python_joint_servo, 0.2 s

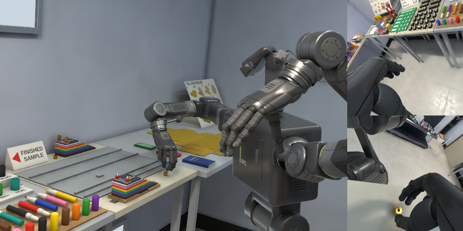R joints 95 98 -89 124 126 -81 -80, 262 -337 38, 0 0 -100, -21 98 0, 24, tips 15 27 124, 23 67 125, 6 67 125, -10 40 65, -21 39 59. L joints 19 112 24 88 110 -89 7, 379 493 355, 0 0 -100, -100 0 0, 96, tips 15 12 123, 21 -106 124, 4 -106 125, -13 -107 122, -28 -104 102. Torso joints 212. Base. Camera 788 1195 556, -32 -93 -19, -95 31 10
right.servo_j([1.661, 1.708, -1.556, 2.159, 2.203, -1.419, -1.391])
right.gripper.move(0.024)
right.move_thumb(0.015, 0.027, 0.124)
right.move_index(0.023, 0.067, 0.125)
right.move_middle(0.006, 0.067, 0.125)
right.move_ring(-0.010, 0.040, 0.065)
right.move_little(-0.021, 0.039, 0.059)
left.servo_j([0.340, 1.954, 0.418, 1.528, 1.921, -1.549, 0.114])
left.gripper.move(0.096)
left.move_thumb(0.015, 0.012, 0.123)
left.move_index(0.021, -0.106, 0.124)
left.move_middle(0.004, -0.106, 0.125)
left.move_ring(-0.013, -0.107, 0.122)
left.move_little(-0.028, -0.104, 0.102)
torso.move(0.212)
base.move(0.000, 0.000, 0.000)

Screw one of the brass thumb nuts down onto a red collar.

right.servo_j([1.661, 1.708, -1.557, 2.158, 2.202, -1.417, -1.393])
right.gripper.move(0.026)
right.move_index(0.023, 0.068, 0.125)
right.move_middle(0.006, 0.068, 0.125)
right.move_ring(-0.010, 0.040, 0.066)
